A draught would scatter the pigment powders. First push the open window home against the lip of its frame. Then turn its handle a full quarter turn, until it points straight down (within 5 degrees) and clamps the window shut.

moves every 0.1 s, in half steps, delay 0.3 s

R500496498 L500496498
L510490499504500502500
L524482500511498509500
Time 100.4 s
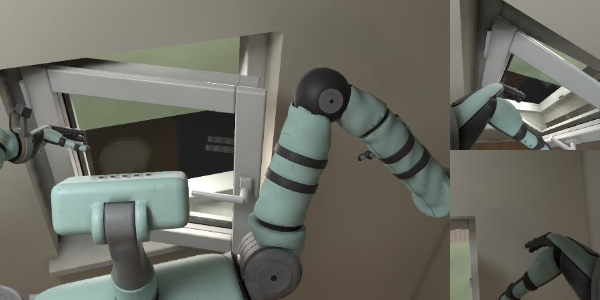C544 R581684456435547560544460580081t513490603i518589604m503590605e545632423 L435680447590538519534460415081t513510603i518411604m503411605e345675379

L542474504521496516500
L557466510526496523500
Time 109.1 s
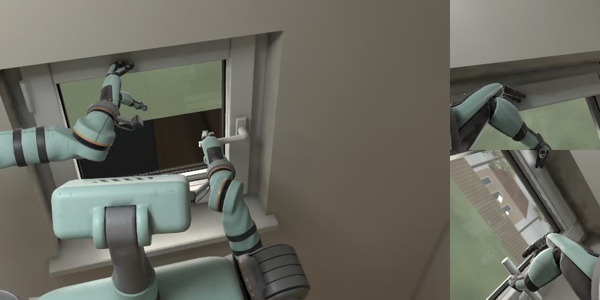C544 R496728496492561579480421559023t513514604i513564606m505537562e534775411 L457677488546550573535565433081t513511603i518413605m503411605e374671417

R493516527t500504500i500493500
R496510522t500504500i500494500 Lm499474490
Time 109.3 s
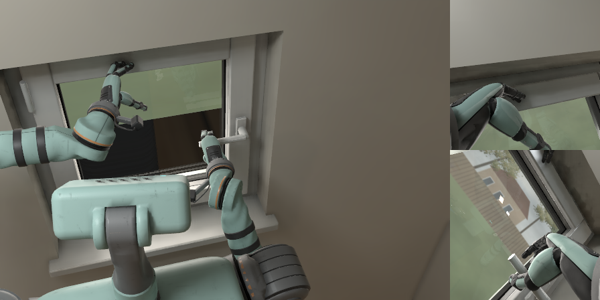C544 R495731499492561579480421559021t513516604i513562606m505537562e533775411 L457677488546550573535565433081t513511603i518413605m503411605e374672417

R496504518t499504500i500493500
Rt499504500i500493500
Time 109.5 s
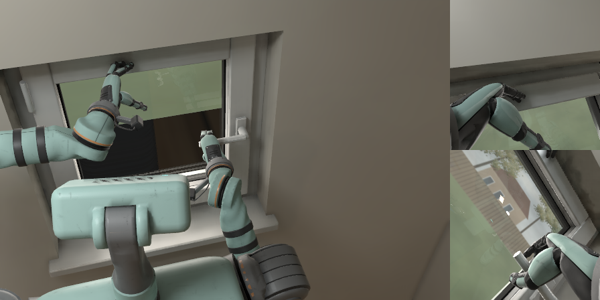C544 R495733502492561579480421559017t513518604i513559606m505537562e531776410 L457677488546550573535565433081t513511603i518413605m503411605e374671417

Rt500504500i501493500
Rt500505500i501493500
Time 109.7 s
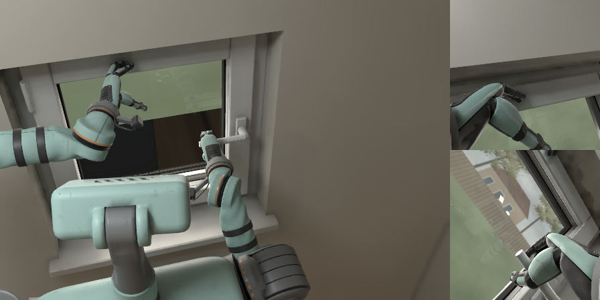C544 R495733503492561579480421558012t513520605i513555606m505537561e531776410 L457677488546550573535565433081t513511603i518413605m503410605e374671417

Rt500505500i501493499
Rt500505500i500496499 Lm498475490
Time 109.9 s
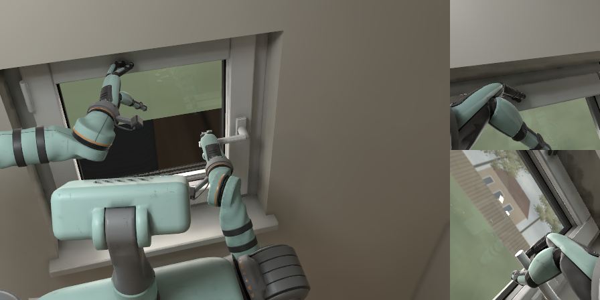C544 R495733503492561579480421558008t512523605i513551606m505536560e531775411 L457677488546550573535565433081t513511603i518413605m504410605e374671417

R495508512t500505500i500497499
R495514514t500505500
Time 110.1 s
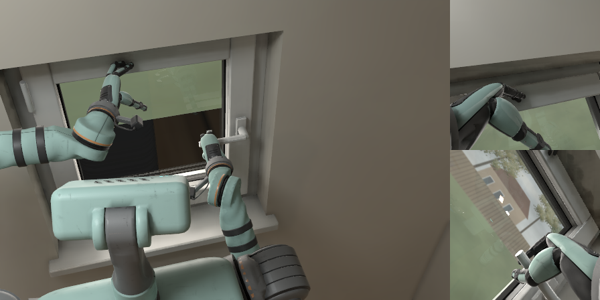C544 R495733503492561579480421558004t513526605i513548607m505536560e531775411 L457677488546550573535565433081t513511603i518413605m504410605e374671417

R494522518t500505500
R494532516498500496500t500505500
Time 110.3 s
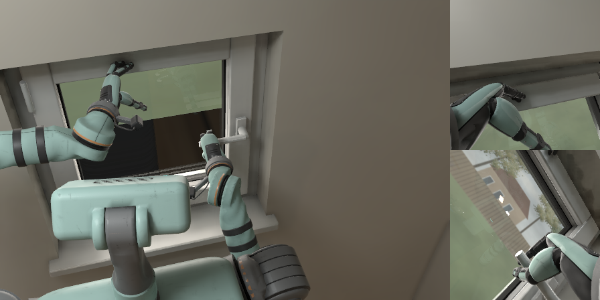C544 R495733503492561579480421558001t513528605i513547606m505536560e531775411 L457677488546550573535565433081t513511603i518413605m504410605e374671417

R496542516499500490500t500505500
R500548520500500482500t500504498i501490497 Lm497479492
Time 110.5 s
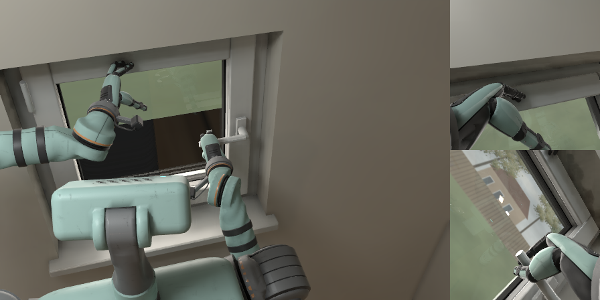C544 R495733503492560579480421558000t513532605i513548606m505538559e530775411 L457677487546550573535565433081t513511603i518413605m504408605e374671417

R502552524502500476500t501512495i504478493m500498501 Lm497481492
R508558525503500470500t503520489i506469486m500499500 Lm496482493
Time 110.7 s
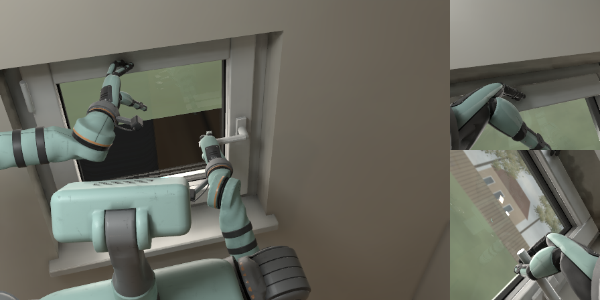C544 R495735502494560580477421557000t513534605i513553607m505538559e531776409 L457676487546550573535565433081t513511603i518413605m504406604e374672417

R512558525501498468500t504524486i507464480m500500499 Lm496483493
R516556524501498466500t503522487i504466481m500500499 Lm495483494
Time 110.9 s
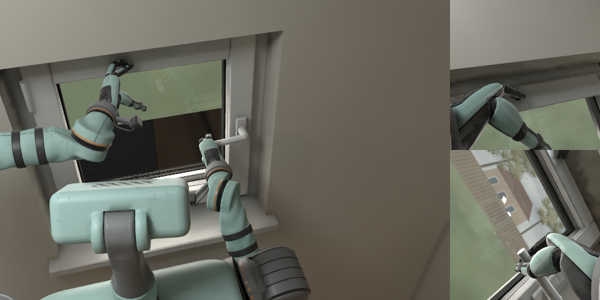C544 R495738503500558581471422555000t513538603i514551607m505538558e533776408 L457676487547550573535565433081t513511603i518413605m505405604e374672417

R522556524501500466500 Lm495484494
R526554525503500466500i506469482m500498500 Lm494484495
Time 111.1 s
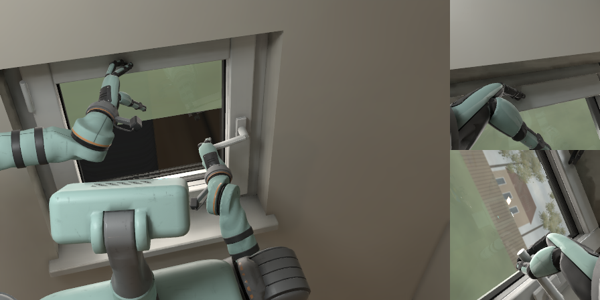C544 R496741503506556582461425554000t513540602i515547606m505540556e536776407 L456676487547550573535566433081t513511603i518413605m505406604e374672417

R529552527503500466500m500498500 Lm494485495
R535552528501500466500
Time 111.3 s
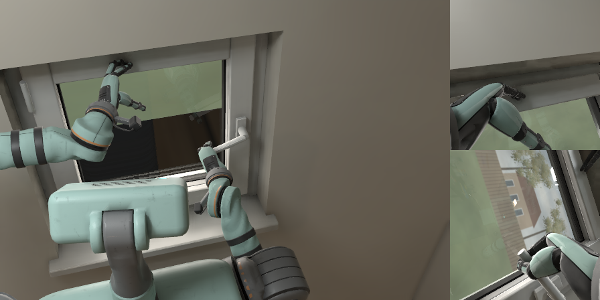C544 R498745504513554583452430553000t513540602i514546606m505541555e540776407 L456676487547550573535566433081t513511603i518413605m506407604e374672417

R539548528503502466500 Lm493486496
R543546530503502466500 Lm492486496
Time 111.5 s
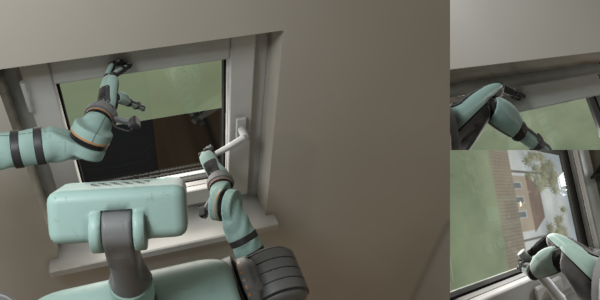C544 R499747504518550584445434551000t513539602i514546605m505541555e541776406 L456676487547550573535566433081t513511603i518413605m506407604e374672417

R547542531503502466500m500498500 Lm492487496
R551538531503502468500 Lm491487496
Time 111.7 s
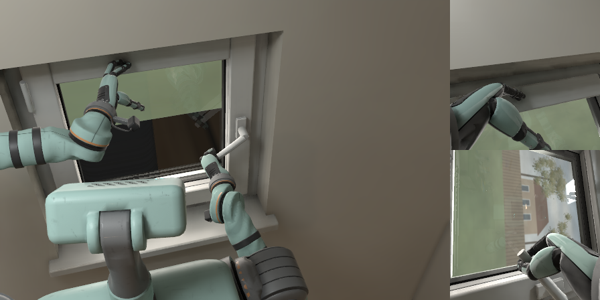C544 R502749505525546585437441550000t512539602i514545605m505541554e545775406 L456676487547550573535566433081t513511603i518413605m506407604e374672417

R555534534503502468500 Lm491488496
R559530534503502468500 L504504522
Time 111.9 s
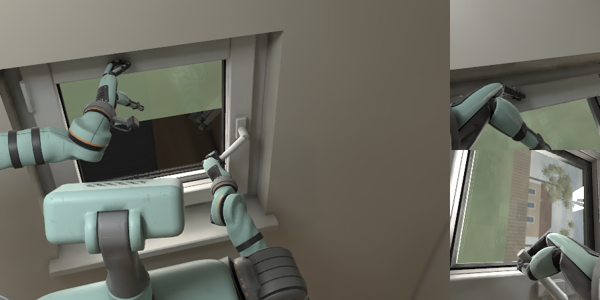C544 R504752506531540586430448549000t512539602i514545605m505541554e548774405 L455676487547549573535566433081t513511603i518412605m506408605e375672417

R561526534503502466500i506471483 Lm490489496
R563520534503502468500m500498500
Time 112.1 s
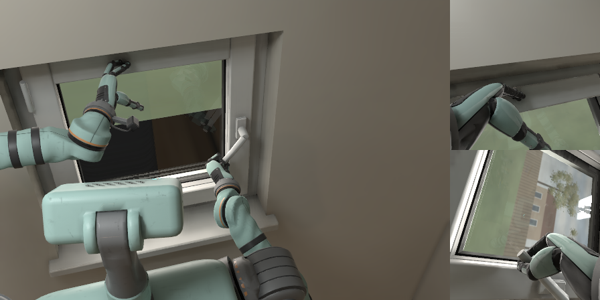C544 R507754506536534587424456549000t512538602i514545605m505541554e551774405 L455676487547549573535566433081t513511603i518412605m505408605e375672417

R563514534503502470500 Lm490489497
R559508532503504472500
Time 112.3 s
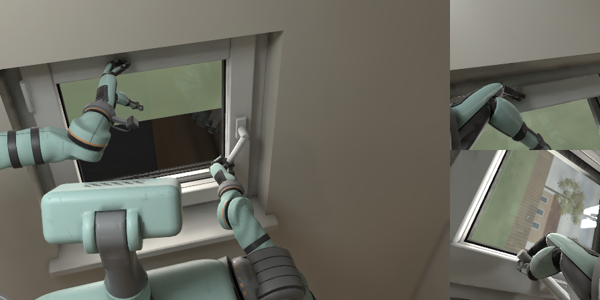C544 R512756508542525587418468548000t512538602i514544605m505540553e556772405 L455676487547549573535566434081t513511603i518412605m504409605e375671417

R555504532502504476500
R549502531502502484500 Lm492489497
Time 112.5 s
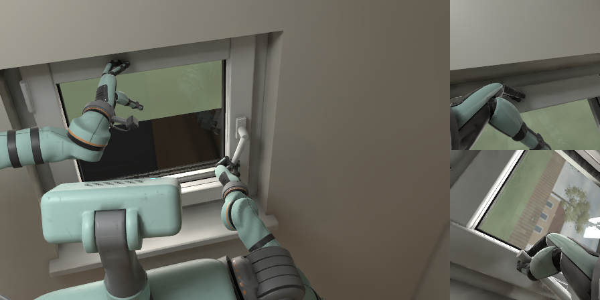C544 R515756509545519587416475548000t512538602i514544605m505540553e558771405 L455676487547549574535566434081t513511603i518412605m504409605e375671417

R543500528501500490500
R538498526499500494500 L506508523
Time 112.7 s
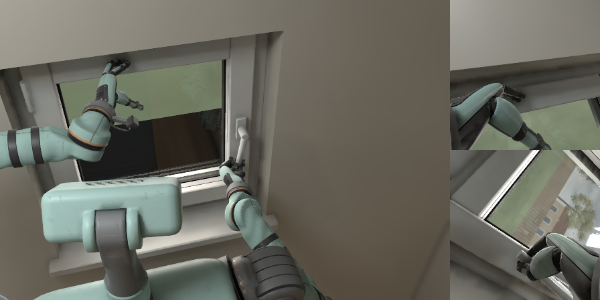C544 R519757510548511587414485549000t512537602i514544605m505540553e561770405 L455676487547549574535566434081t513511603i518412605m503409605e375671417

R534498525498502498500
R532498525
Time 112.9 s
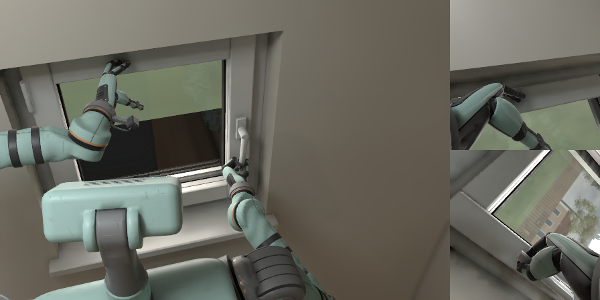C544 R520757510549508587414488549000t511537602i514543605m505540553e562769405 L455676487547549574535566434081t513511603i518412605m503409605e375671417

hold
R530498525496500504500 Lm493489498
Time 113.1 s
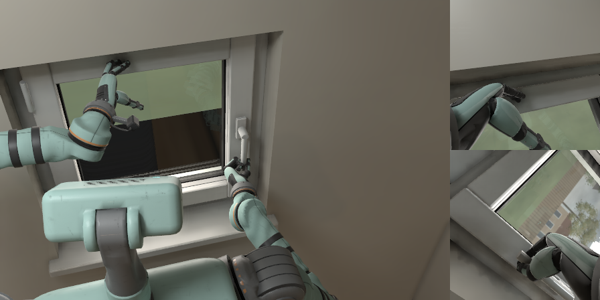C544 R521756510549505587414491550000t511537602i514543605m505540553e563769405 L455676487546549574535567434081t513511603i518412605m503410605e375671417

hold
Lm493490498
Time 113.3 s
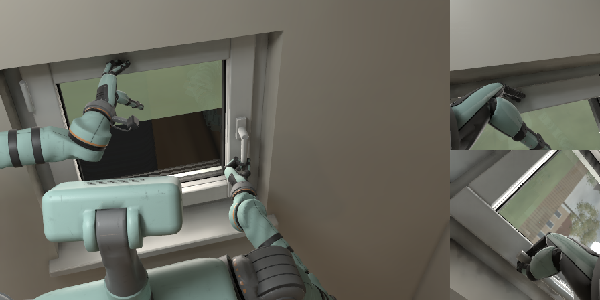C544 R521756510550505587414491550000t511537602i514543605m505540553e563769405 L455676487546549574535566434081t513511603i518412605m503410605e375671417

R530498523t504519491i504478489m500499500
R524498518t501507497i501492497 L508508519m494490497
